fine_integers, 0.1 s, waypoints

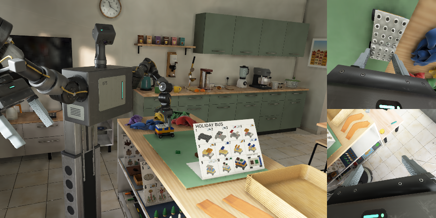R 456 -672 489, 49 27 -83, 40 -91 -6, 110. L 172 596 108, 12 14 -98, -76 64 0, 63. Base. Camera 975 -1013 702, -45 85 -26, 88 48 5
45584,-67186,48945,-27936,-5656,-8239,11000,17200,59597,10786,-12532,26965,1113,6269,0,0,0

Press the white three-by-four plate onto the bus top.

45638,-67240,48937,-27934,-5656,-8238,11000,17200,59597,10386,-12652,26925,1123,5286,1,8,-6
